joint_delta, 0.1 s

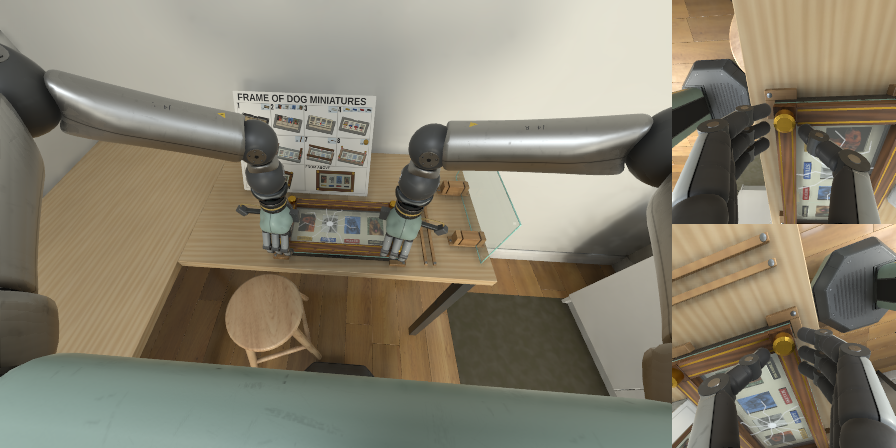R joints 96 29 -111 105 -71 2 -1, 482 -127 59, -4 2 -100, -97 24 4, 32, tips 0 -25 145, 23 24 147, 0 24 147, -23 24 146. L joints 104 32 -124 109 -62 5 -22, 476 168 59, -4 0 -100, 99 -12 -4, 32, tips 0 26 145, 23 -24 147, 0 -24 147, -23 -24 146. Torso joints 708. Base. Head 4 54. Camera 128 5 644, 58 4 -82, 7 -100 0

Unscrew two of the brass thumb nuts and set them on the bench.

R496510501497509494762501t500500500i500499500m500500500r500501500 L525480460512529499233501t500500500i500500500m500500500r500500500 T503 B500500500 E499500
